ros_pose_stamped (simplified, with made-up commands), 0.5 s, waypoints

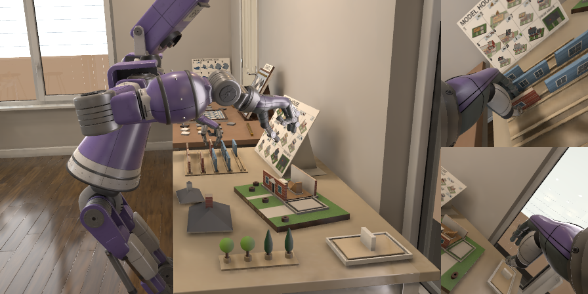R 420 -409 316, 40 14 -91, 85 31 43, 34, tips 15 22 124, 24 71 126, 6 71 126, -10 40 66. L 301 478 56, 0 0 -100, -100 1 0, 23, tips 15 -28 125, 24 -66 126, 6 -66 126, -10 -41 66. Base. Camera 145 -1501 592, 10 96 -27, 99 -11 -2
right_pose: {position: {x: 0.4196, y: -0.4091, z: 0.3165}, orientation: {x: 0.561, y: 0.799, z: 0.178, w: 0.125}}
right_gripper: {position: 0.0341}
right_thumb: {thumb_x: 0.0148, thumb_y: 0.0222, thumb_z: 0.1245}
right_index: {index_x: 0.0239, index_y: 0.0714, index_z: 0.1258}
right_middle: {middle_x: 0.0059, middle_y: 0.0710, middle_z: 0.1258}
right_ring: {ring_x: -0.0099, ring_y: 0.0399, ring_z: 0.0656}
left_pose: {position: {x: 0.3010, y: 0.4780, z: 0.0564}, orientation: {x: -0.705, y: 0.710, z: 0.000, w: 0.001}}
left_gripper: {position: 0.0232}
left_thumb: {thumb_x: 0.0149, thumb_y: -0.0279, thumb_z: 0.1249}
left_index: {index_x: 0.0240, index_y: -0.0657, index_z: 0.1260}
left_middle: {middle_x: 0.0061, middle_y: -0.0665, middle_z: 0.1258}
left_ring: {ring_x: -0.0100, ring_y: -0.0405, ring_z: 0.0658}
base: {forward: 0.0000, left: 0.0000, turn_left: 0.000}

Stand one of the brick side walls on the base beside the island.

right_pose: {position: {x: 0.4196, y: -0.4086, z: 0.3161}, orientation: {x: 0.561, y: 0.799, z: 0.178, w: 0.125}}
right_gripper: {position: 0.0339}
right_thumb: {thumb_x: 0.0146, thumb_y: 0.0221, thumb_z: 0.1245}
right_index: {index_x: 0.0239, index_y: 0.0715, index_z: 0.1258}
right_ring: {ring_x: -0.0099, ring_y: 0.0400, ring_z: 0.0654}
left_pose: {position: {x: 0.3010, y: 0.4780, z: 0.0565}, orientation: {x: -0.705, y: 0.709, z: 0.000, w: 0.001}}
left_gripper: {position: 0.0039}
left_thumb: {thumb_x: 0.0149, thumb_y: -0.0375, thumb_z: 0.1249}
left_index: {index_x: 0.0240, index_y: -0.0566, index_z: 0.1254}
left_middle: {middle_x: 0.0061, middle_y: -0.0572, middle_z: 0.1257}
base: {forward: 0.0004, left: 0.0000, turn_left: 0.000}
